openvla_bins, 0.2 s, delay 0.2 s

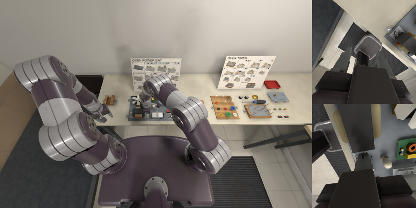R -65 63 922, 1 50 86, -1 -86 50, 2. L -329 90 754, 0 49 87, 88 -41 24, 64. Base. Camera 907, 0 -50 -87

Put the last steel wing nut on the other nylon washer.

128 128 128 128 128 128 0 128 128 128 128 128 128 173 128 128 128
